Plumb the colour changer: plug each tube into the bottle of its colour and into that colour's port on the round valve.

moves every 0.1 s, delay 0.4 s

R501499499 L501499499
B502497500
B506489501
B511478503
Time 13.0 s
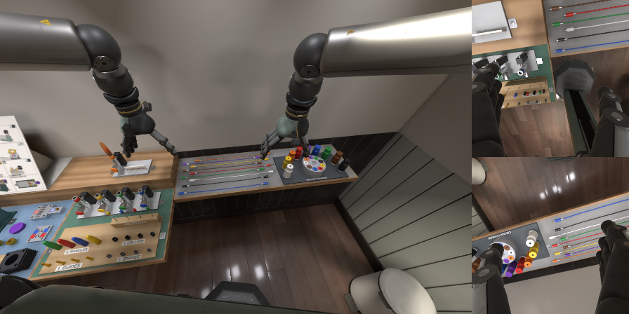C546 R540597350500600501400500509126t500425645i523574647m500574647r477574647e589505295 L427595349501600500600499492126t500576645i523426647m500426647r477426647e387503287

B517467504
B522458505
R505501500 B526451505
B528446506
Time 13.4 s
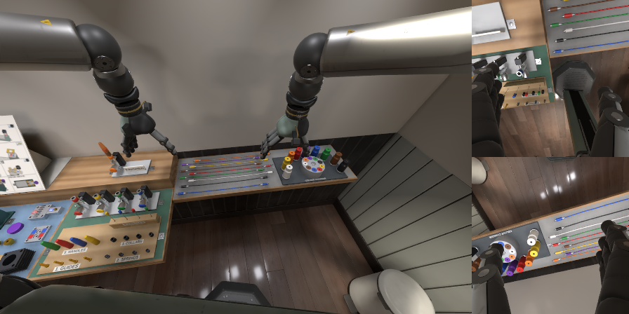C546 R541596350501600501400501509126t500425645i523574647m500574647r477574647e591505295 L427595349501600500600499492126t500576645i523426647m500426647r477426647e389503288

R499499498 B529444507
B529443507
B528446506
B526450505
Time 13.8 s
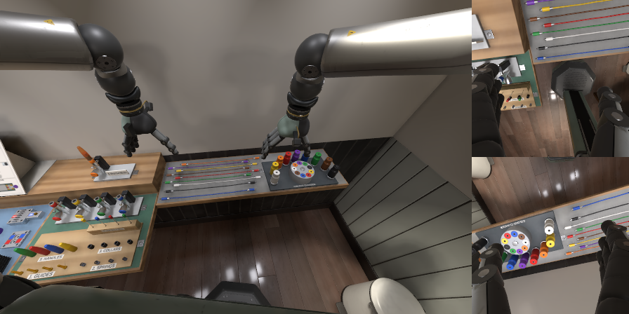C546 R541597350500600500400500509126t500425645i523574647m500574647r477574647e587505293 L428595350501600499600499492126t500576645i523426647m500426647r477426647e385503287

B522457505
B519464504
B514474503
B508486502
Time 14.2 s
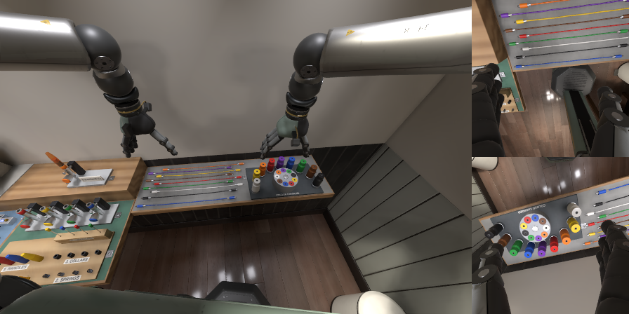C546 R540597350500600500400500509126t500425645i523574647m500574647r477574647e586505293 L427595349501600499600499492126t500576645i523426647m500426647r477426647e384503286

hold
hold
hold
hold
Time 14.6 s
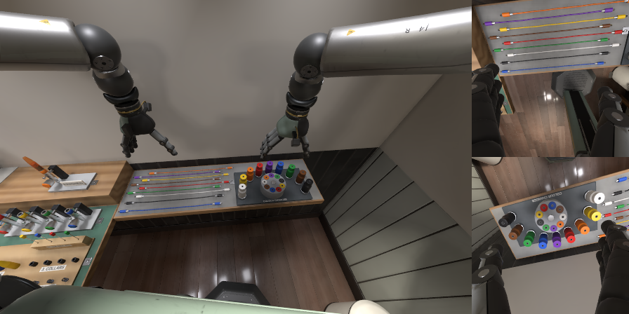C546 R540597349500600500400500509126t500425645i523574647m500574647r477574647e587505294 L426595349500600499600500492126t500576645i523426647m500426647r477426647e385503286

hold
hold
hold
hold
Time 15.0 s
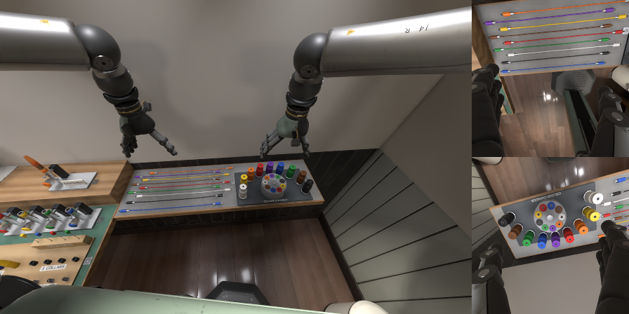C546 R540596350500600501400500509126t500425645i523574647m500574647r477574647e590505295 L427595349501600500600499492126t500576645i523426647m500426647r477426647e388503288

L499499497
hold
L501499499i500499500r500499500
Li500493497r500493497
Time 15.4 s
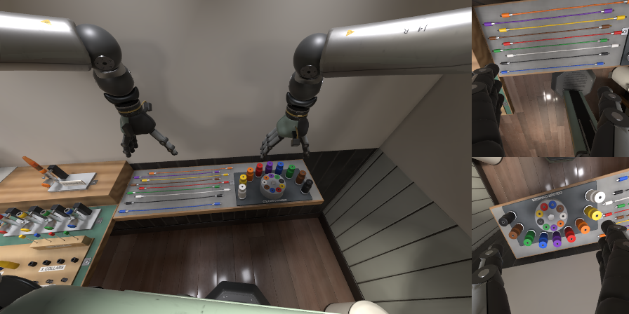C546 R540597350500600500400500509126t500425645i523574647m500574647r477574647e589505294 L427595349501600499600499492126t500576645i523426647m500426647r477426647e387503287

Li500486493r500486493
Li500482490r500482490
Li500480487r500480487
Li500485489r500485489
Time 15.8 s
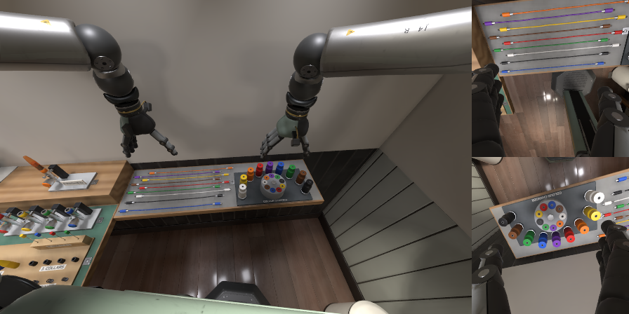C546 R540596350500600500400500509126t500425645i523574647m500574647r477574647e589505295 L427595349501600500600499492126t500576645i523425646m500426647r477425646e388503287

Li500490492r500490492
hold
hold
Ri500501500r500501500
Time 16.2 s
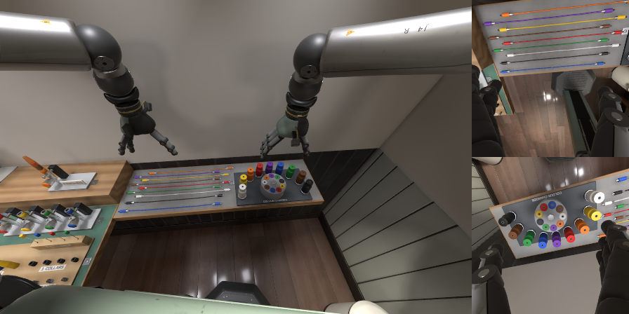C546 R540597350500600500400500509126t500425645i523574647m500574647r477574647e589505295 L427595349501600500600499492126t500576645i523405635m500426647r477405635e388503287

Ri500508497r500508497
Ri500514493r500514493
Ri500519489r500519489
Ri500515491r500515491
Ri500513491r500513491
Ri500511492r500511492
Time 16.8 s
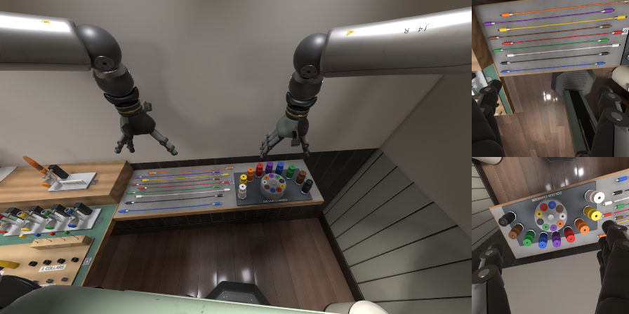C546 R540597350500600500400500509126t500425645i523576646m500574647r477576646e589505295 L427595349501600500600499492126t500576645i523398629m500426647r477398629e388503287

hold
hold
Rt500504500i500490508m500497500r500490508
Ri500481513m500487503r500481513
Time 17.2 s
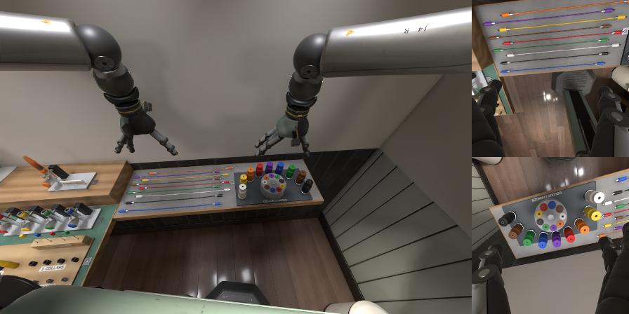C546 R540597350500600500400500509126t500424645i523595635m500574647r477595635e589505295 L427595349501600500600499492126t500576645i523398629m500426647r477398629e388503287

Rt500522506i500484511m500476506r500484511
Rt500526506i500480511m500476504r500480511
Rt500525505i500482508m500476503r500482508
Rt500518502i500484506m500481500r500484506
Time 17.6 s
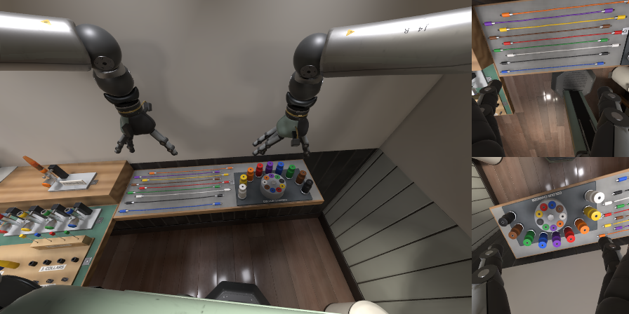C546 R540597350500600500400500509126t500425645i523600631m500573647r477600631e589505295 L427595349501600500600499492126t500576645i523398629m500426647r477398629e388503287

Rt500513500i500489503m500484499r500489503
Rt500511499i500491502m500489498r500491502
Rt500509498i500491501m500491497r500491501
Rt500509498i500491501m500493497r500491501
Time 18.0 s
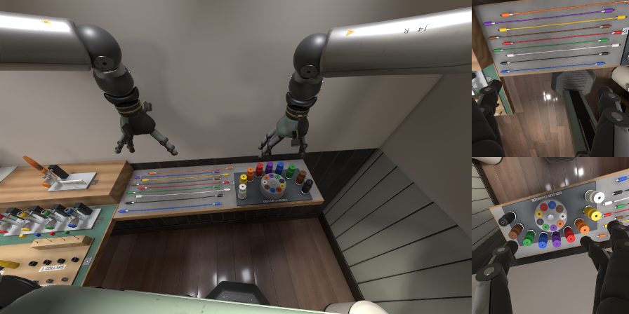C546 R540597350500600500400500509081t500448651i523577646m500547652r477577646e589505295 L427595349501600500600499492126t500576645i523398629m500426647r477398629e388503287

Rt500511496i500492500m500493496r500492500
Rt500512495i500492500r500492500
Ri500492499m500497499r500492499
Ri500492499r500492499
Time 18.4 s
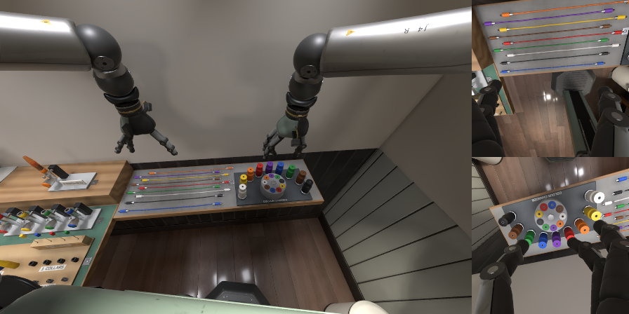C546 R540597350500600500400500509051t500461651i523563649m500530650r477563649e589505295 L427595349501600500600499492126t500576645i523398629m500426647r477398629e388503287

R501499498i500493499r500493499
R502499497i500493498r500493498
Ri500493498r500493498
hold
